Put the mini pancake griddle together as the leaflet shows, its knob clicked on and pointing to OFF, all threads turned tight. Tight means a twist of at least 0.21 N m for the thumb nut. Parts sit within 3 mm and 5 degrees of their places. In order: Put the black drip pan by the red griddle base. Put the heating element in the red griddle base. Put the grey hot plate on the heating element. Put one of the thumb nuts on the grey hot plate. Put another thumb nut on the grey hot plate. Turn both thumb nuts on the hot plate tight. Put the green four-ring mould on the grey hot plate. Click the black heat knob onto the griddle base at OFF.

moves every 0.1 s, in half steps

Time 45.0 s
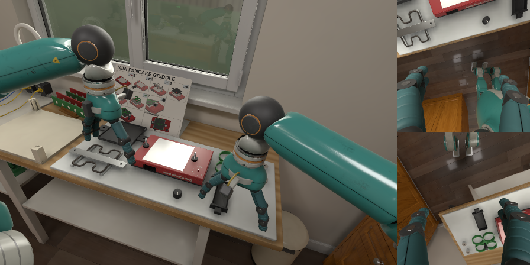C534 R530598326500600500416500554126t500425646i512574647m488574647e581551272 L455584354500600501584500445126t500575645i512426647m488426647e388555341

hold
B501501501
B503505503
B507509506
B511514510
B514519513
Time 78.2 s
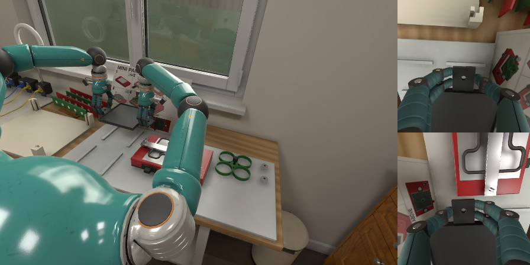C534 R460622444500600500474500404034t500474645i512525646m488525646e508573387 L411621460500600501528499596034t500525645i512475646m488475647e355560409

R587488441 L589486444
R591494438 L593494440
R591498438 L593496440
R591498438 L593498440e558484506
R591498438498500500500 L593498440e566484505
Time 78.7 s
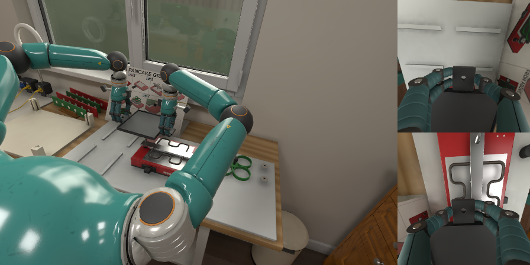C534 R485620428500600500474500404034t500474645i512525646m488525646e538572375 L436619444500600501528499596034t500525645i512475646m488475647e368556411

R589500440 L591498440e564488503
R583506443 L585504443e566494503
R576514448 L578512450e562500503
R558522460 L562522462e550504501
R540528471 L542528472e538506501
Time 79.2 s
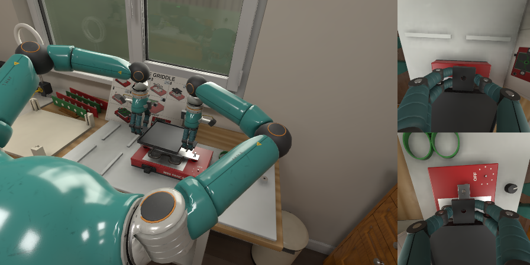C534 R507623414500600500473500404034t500474645i512525646m488525646e557573358 L458622429500600501528499596034t500525645i512475646m488474647e385555412

R520528485 L522528485
R507522495 L509522495
R500514498 L502514498
hold
hold
R498498500
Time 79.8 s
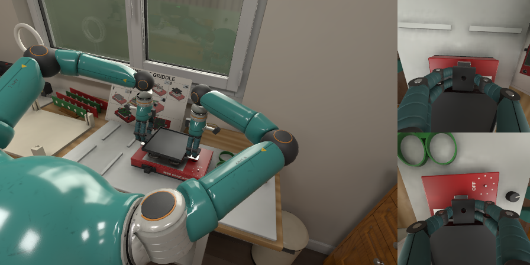C534 R510629412500600500473500404034t500474645i512525646m488525646e560575355 L461628427500600501528499596034t500525645i512475646m488474647e388557413

hold
hold
R500500502 L500500500500498500500
R500500502500498500500 L500502500
R501504504 L500506500500496500500
R501506504498496500500 L500508500
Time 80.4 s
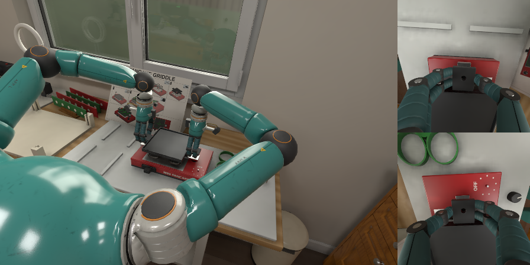C534 R511630412500600500474500403034t500474645i512525646m488525646e559576355 L461629427500600500527500596034t500525645i512475646m488474647e388557413

R502512502 L500512500498498498500
R502516500 L500516500
R500520500 L500520500500498500500
R500520500e500500500 L500520500
R500514500 L500516500
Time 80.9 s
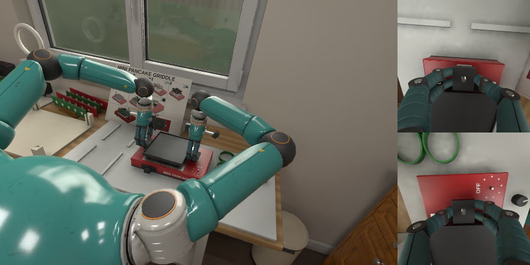C534 R511635413500600499475499403034t500474645i512525646m488525646e559578356 L461634427500600500526500596034t500525645i512475646m488474647e389560414

R500508500 L500510500
hold
R500500498
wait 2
Rt500514496i500489497m500489497 L500500500t500487496i500511497m500512497
Rt500499500i500499500m500499500 Lt500501500i500501500m500501500
Rt500499500i500501500m500501500 Lt500501500i500499500m500499500
R500500500t500498500i500503500m500503500 Lt500502500i500497500m500497500
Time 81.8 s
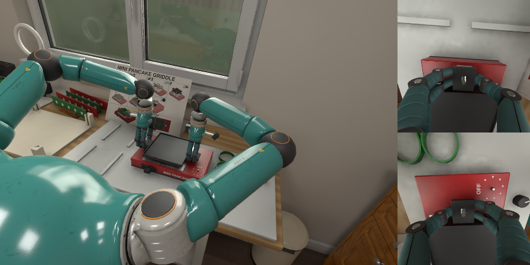C534 R511636413500600499475499403038t500471645i512526647m488526647e559578356 L461635427501600500526500597038t500528645i512473647m488473647e389560414

Rt500498500i500504500m500504500 Lt500502500i500496500m500496500
Rt500494500i500507500m500507500 Lt500507500i500492500m500492500
Rt500494500 Lt500510500i500490500m500490500
Rt500496500 Lm500493500
hold
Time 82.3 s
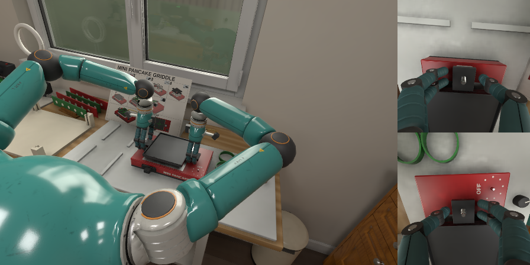C534 R511636413500600499475499403051t500465645i512533647m488533647e559578356 L461635427501600500526500597058t500538645i512463647m488463647e389561414

hold
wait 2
R500494500 L500494500
R500486500 L500488500
R504474501500502500500 L494476499
R512460502500504500500 L486462500
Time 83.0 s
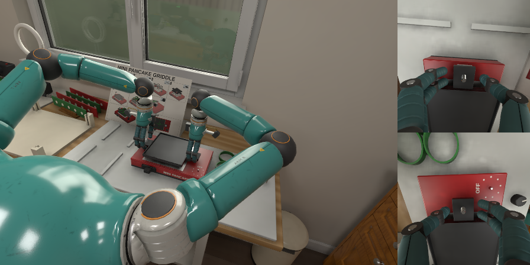C534 R511633413500600499475499403051t500465645i512534647m488533647e559577356 L461633427501600500526500597059t500538645i512462647m488463647e388559414

R530454502500510498500 L470454500
R554458505500518500500 L448452497
R580472507500528500500 L424456498
R606490511500538500500 L399466498
R622508511500542500500e521500463 L383474498e391486473
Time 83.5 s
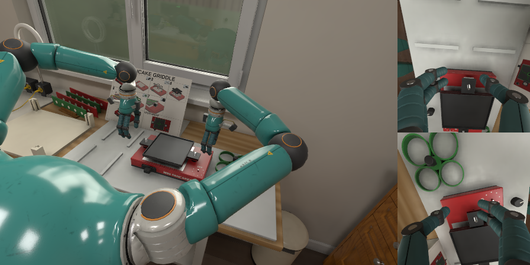C534 R529624415500600499454499411051t500465645i512534647m488533647e563574349 L443621427501600500526500597059t500538645i512462647m488463647e370554411

R630518512500544498500 L377478497
R632522512502544498500 L376478495
R632524512502544498500 L375480497
R630528512500544498500 L385482498500500502500
R627532514500544498500e498512512 L401484498
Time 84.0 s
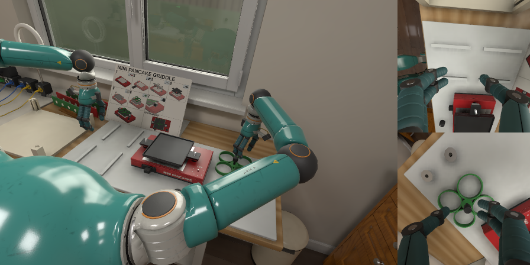C534 R565631418499600499422499438051t500465645i512534647m488533647e567578344 L410615426501600500526499597059t500538645i512462647m488463647e339555398

R615536512500540498500 L425488500
R600534510502534498500 L448492499e464504471
R574532508502526498500 L472496500
R548524505500516498500 L490498501
R526516504500508498500
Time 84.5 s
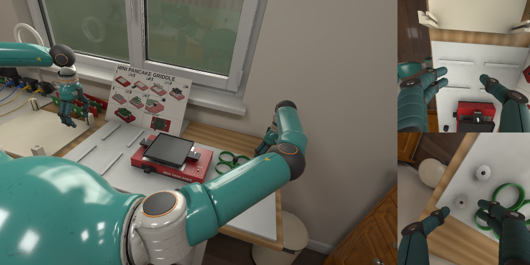C534 R589639420499600500407499463051t500465645i512534647m488533647e564582350 L397613426500600500526500597059t500539645i512462647m488463647e330557392

R510506503500504498500
hold
hold
hold
hold
R498508500t500505500i500495500m500495500
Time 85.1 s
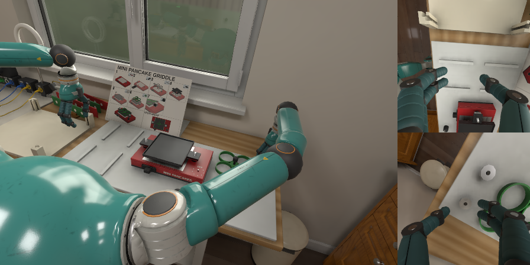C534 R590640421500600500407500464051t500465645i512534647m488533647e564583351 L397613426500600500526500597059t500539645i512462647m488463647e330557392

R498516500
R498524500i500495500m500495500
R496528499500502500500i500499500m500499500
R498528500t500507499i500495499m500494499
R500524500t500503500i500497500m500498500
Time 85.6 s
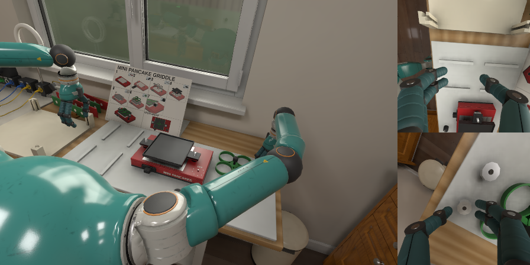C534 R590646421500600500406500465040t500471645i512528646m488528647e564586350 L397613426500600500526500597059t500539645i512462647m488463647e330557392

R498516500t500508498i500493498m500493498
R498510500t500499500i500500501m500499500
Rt500498501i500501501m500501501
Ri500502501m500503501
hold
hold
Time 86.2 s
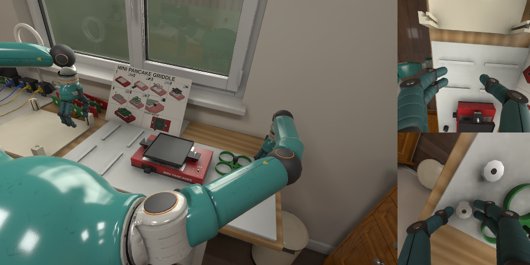C534 R589649421500600500406500465036t500473646i512526647m488526647e564587350 L397613426500600500526500597059t500539645i512462647m488463647e330557392

Rt500505500i500495500m500495500
hold
Rt500505500i500495500m500495500
Rt500505500i500495500m500495500
Rt500505500i500495500m500495500
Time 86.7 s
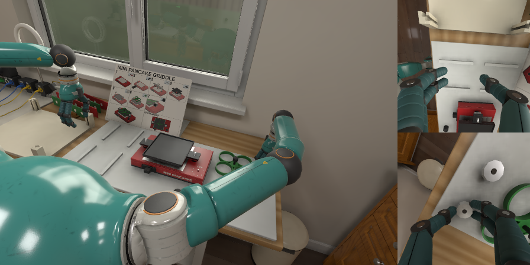C534 R589649421500600500406500465024t500479646i512520647m488520647e564587350 L397613426500600500526500597059t500539645i512462647m488463647e330557392

Rt500502500i500495500m500495500
Ri500499500m500499500
Rt500509497i500494498m500493498
R502502500t500518493i500489495m500488495
Rt500523490i500484494m500483493
R498496500m500483493
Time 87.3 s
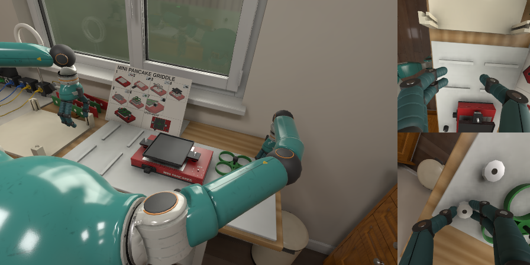C534 R589649421500600500406500465019t500481645i512517646m488519647e564587350 L397613426500600500526500597059t500539645i512462647m488463647e330557392

R496490501i500484494m500482493
R490478503
R475468503
R457458502
R437448503
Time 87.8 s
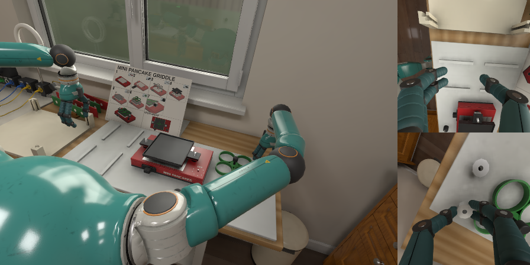C534 R584642421500600500406500465019t500482645i512517646m488519647e565583349 L397613426500600500526500597059t500538645i512462647m488463647e330557392

R421448505e501468490
R408454508e499468496
R400464508
R394472508500500502500
R394476508 L500498500
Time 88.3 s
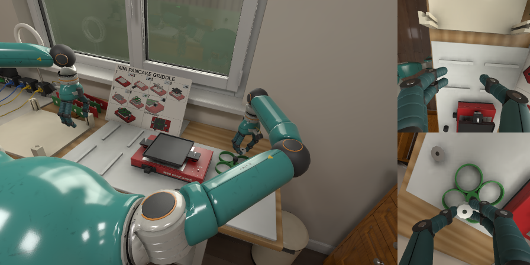C534 R558630423501600500406500465019t500482645i512517646m488519647e564577348 L397613426500600500526500597059t500539645i512462647m488463647e330557392

R392482507
R392484509e478488529
R392486509e475488533
R392486507e473492537
R392488507e470496540
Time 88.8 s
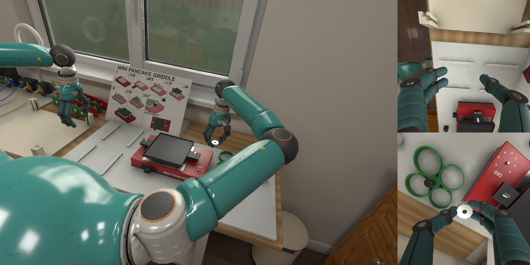C534 R529626425501600500406500465019t500482645i512517646m488519647e559574356 L397613426500600500526500597059t500539645i512462647m488463647e330557392

R392486509e464492543
R392490509e459490545
R392492507e453490546
R392492507e447494547
R392494509e441494548
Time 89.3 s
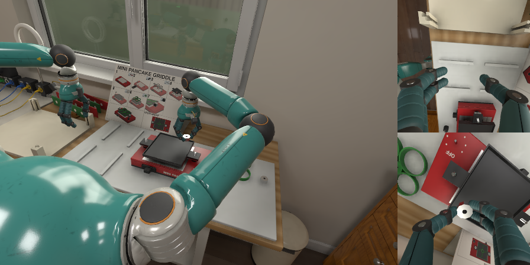C534 R499623426501600500406500465019t500482645i512517646m488519647e546572369 L397613426500600500526500597059t500538645i512462647m488463647e330557392

R390496509e437492546
R392496507
R394496508
R402498507
R416500507
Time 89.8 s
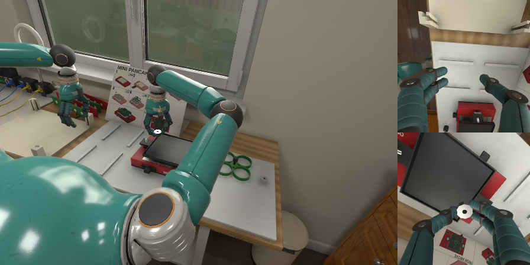C534 R469622428501600499406500465019t500482645i512517646m488519647e527571381 L397613426500600500526500597059t500539645i512462647m488463647e330557392

R439500506
R459502502
R478504501e483494504
hold
hold
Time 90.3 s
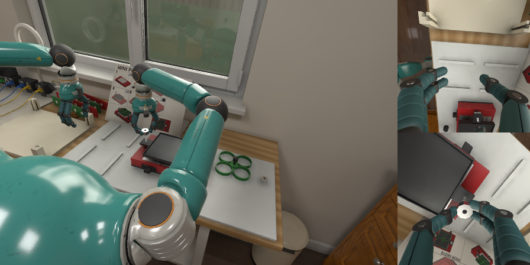C534 R459623429500600500406500465019t500482645i512517646m488519647e518570384 L397613426500600500526499597059t500539645i512462647m488463647e330556392

hold
hold
hold
R500502498
R503506496502500502500
R503512494
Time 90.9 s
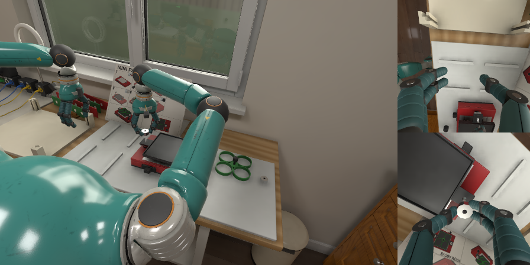C534 R459623429500600500406500465019t500482645i512517646m488519647e519571383 L397613426500600500526500597059t500539645i512462647m488463647e330557392

R503516492500500502500
R503516492500500502500
R503514494
R502514498
R500514500
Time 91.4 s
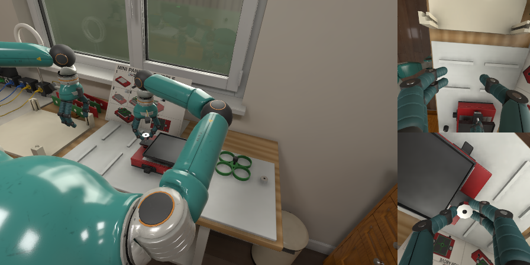C534 R460628427498600500406498465019t500482645i512517646m488519647e522573383 L397613426500600500526500597059t500539645i512462647m488463647e330557392

R500512500
R500512500
R500510500
R500506500
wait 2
Rt500511496i500492497m500490497 Lt500495500i500508500m500505500
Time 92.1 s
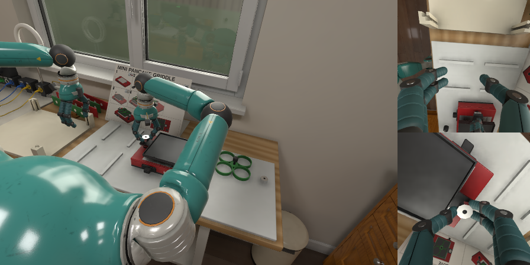C534 R460630427498600501406498465019t500482645i512517646m488519647e522574383 L397613426500600500526500597059t500539645i512462647m488463647e330556392

Rt500501500i500499500m500500501 Li500510500
Rt500499500i500501500m500501500 Lt500495500i500505500m500505500
Rt500498500i500503500m500503500 Lt500495500i500505500m500506500
Rt500497500i500504500m500503500 Lt500495500
Rt500492500i500509500m500507500 Li500504499m500503499
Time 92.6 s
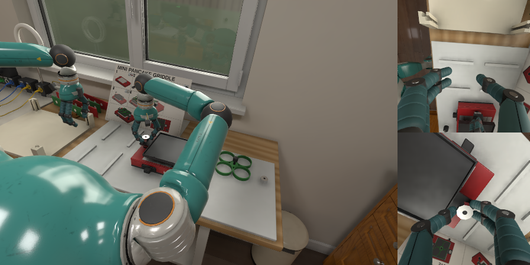C534 R460630427498600500406499465025t500479645i512520646m488522647e522575383 L397613426500600500526500597044t500531645i512471647m488470647e330557392

Rt500490500i500510500m500509499 Lt500489498i500510498m500509498
Rm500507499 Lt500499500i500501500m500501500
Li500498501
Rm500501500
hold
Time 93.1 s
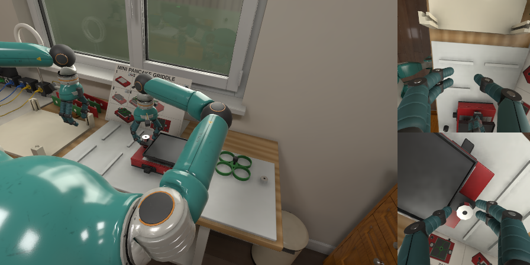C534 R460630427498600500406499465044t500469645i512530646m488530646e522575383 L397613426500600500526500597039t500528645i512473647m488472647e330557392

hold
R500496500 L506500501500496500500
R500488500 L516502500500488500500
R504476499 L534504501500476500500
R510464497 L552506501500464500500
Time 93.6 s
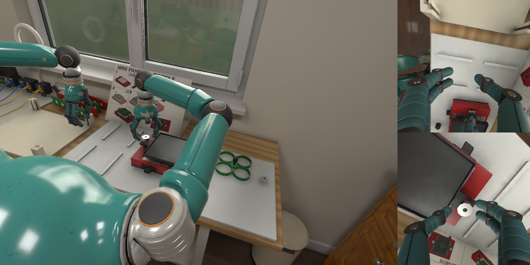C534 R460627427498600500406499465044t500469645i512530646m488530646e522573383 L402614426500600500513500599039t500529645i512473647m488472647e333556394

R527458496500496500500 L570508502500452500500
R548458490500492500500 L587510502500440500500
R573468484500490500500e557482467 L594510503500434500500e582476536
R596482481500486500500e574490458 L596510503502432500500e587474530
R612492477500484500500e584502449 L597510501502430500500e589480526
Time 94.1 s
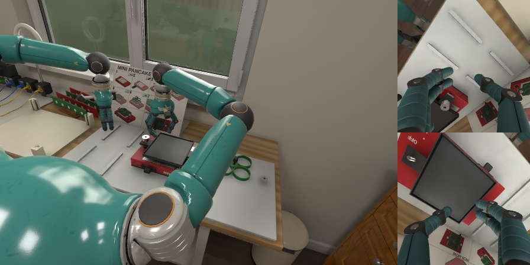C534 R479618423498600501410499456044t500469645i512530646m488530646e535569376 L427616427500600501456499590039t500529645i512473647m488472647e353550404

R619500474498482500500e585506441 L597510501500430498500e592486523
R625508473498482500500e581510437 L596512503500430498500e593488517
R625506473500482498500e574510431 L596510503500432498500e595488511
R625508473500482498500e566510430 L589510502500438500500
R623510475498482500500e558506427 L576508502500446500500
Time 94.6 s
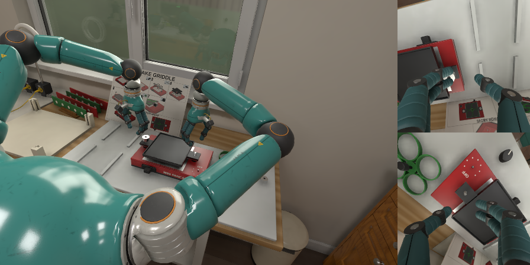C534 R514620416498600500419499441044t500469645i512530646m488530646e557572358 L453619427500600500412500547039t500529645i512473647m488472647e379547408

R621514474498482500500 L558506502502458498500
R619516474500482498500 L538504501502470498500
R621524474500482498500 L522504501500482500500
R621528474500482498500
R618532476500482498500
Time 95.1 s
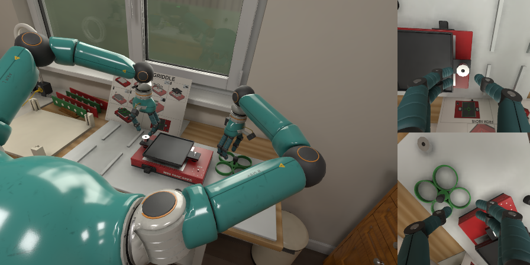C534 R547626409499600500430499428044t500469645i512530646m488530646e568575339 L460620427500600501404500528039t500529645i512473647m488472647e390547408

R618534476500482498500e518506454
R616534476500482498500e514500459
R615534473500482498500
R602534478500484498500
R583534481500488498500
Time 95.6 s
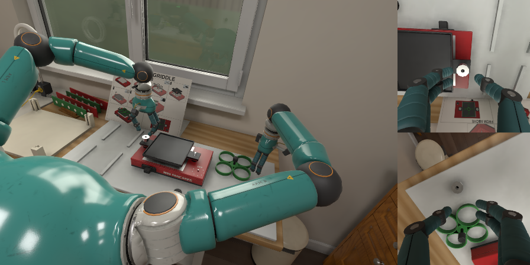C534 R575635404499600500441499419044t500469645i512530646m488530646e572577329 L460620427500600501404500528039t500529645i512473647m488472647e389547408

R560530488500492498500 L500500500
R537524493500494500500
R519516497
R506506499
hold
hold
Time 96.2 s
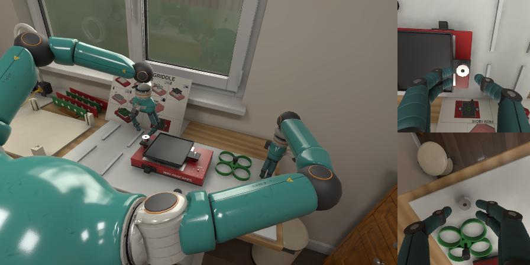C534 R585640402499600500445499416044t500469645i512530646m488530646e573579328 L460620427500600501404500529039t500529645i512473647m488472647e389547408

hold
hold
R498506500t500502500i500499500m500499500 L500506500500494500500t500498499i500503499m500502499
R498516500t500509498i500493499m500494499 L500512500500488500500t500489497i500509498m500509498
R498524502t500502500i500498500m500498500 L500522500500482500500t500497499i500503499m500503499
R498528502t500510498i500492499m500492499 L500528500500476500500t500489497i500509498m500509498
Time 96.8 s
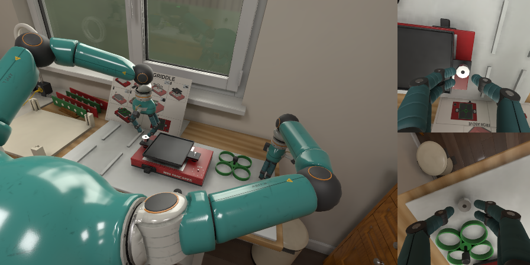C534 R584643402499600500445499416035t500474645i512526646m488527646e573580328 L460623427500600501402500520028t500522643i512478646m488477645e390548408

R498528502t500499501i500500501m500499501 L500530500500478500500t500503502i500497501m500498501
R498524500t500505499i500496499m500496499 L500526500500484500500i500497501
R500516500t500496501i500502500m500502500 L500520500500492500500
R500510502i500502500m500502500 L500512500
hold
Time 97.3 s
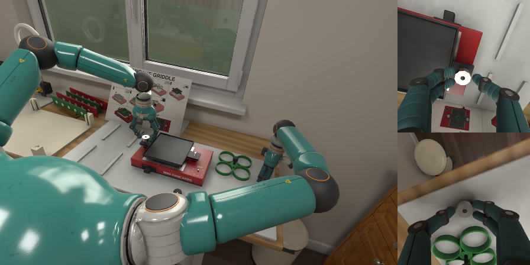C534 R584649402499600500445499416031t500476645i512524646m488524646e573582328 L460629427500600501400500508031t500525645i512476646m488476646e391549409

hold
hold
Rt500504500i500497500m500497500
Ri500496500m500496500
Rt500505500i500496500
Rt500505500i500496500m500496500
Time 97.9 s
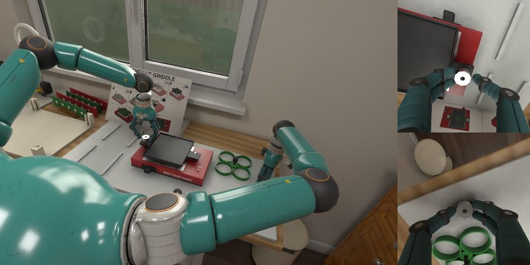C534 R584649402499600500445499416028t500477645i512523646m488523646e573582328 L460629427500600501400500508032t500525645i512476646m488476646e391549409

Rt500504500i500496500m500496500
Rt500504500i500496500m500496500
Rt500499500i500496500m500496500
Rt500504499i500498500m500498500
Rt500512496i500493498m500493498
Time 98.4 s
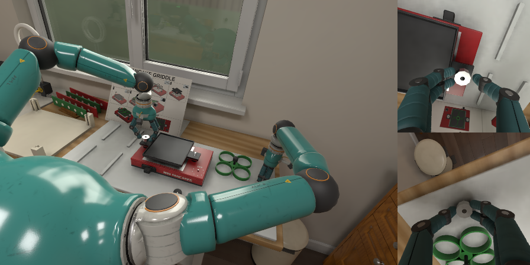C534 R584649402499600500445499416023t500479646i512519647m488519647e573582328 L460629427500600501400500508032t500525645i512476646m488476646e391549409

Rt500520491i500487495m500488495
Rt500521491i500485494m500485494
R498492500t500520491i500483493m500484494
R492484501500496500500
R475474503500490500500i500483494
